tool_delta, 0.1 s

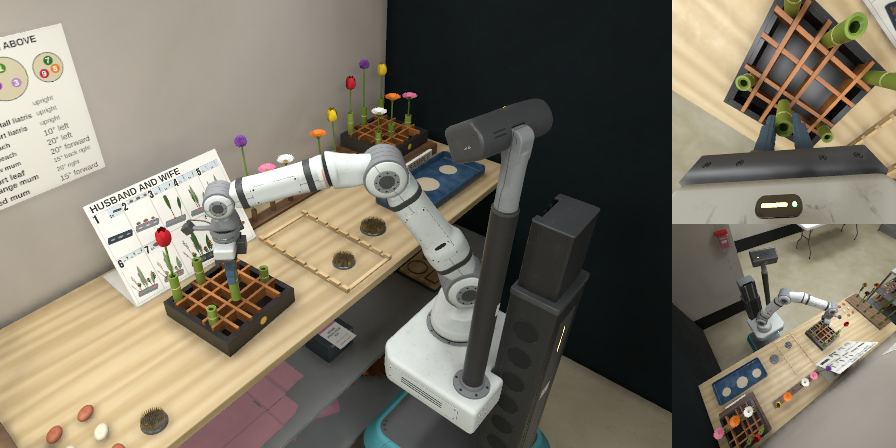R -276 885 1017, -1 100 0, -5 0 100, 22. Base. Camera 1034, -1 58 81, 100 2 0

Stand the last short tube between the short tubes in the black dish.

R500500504500500500478 B500500500
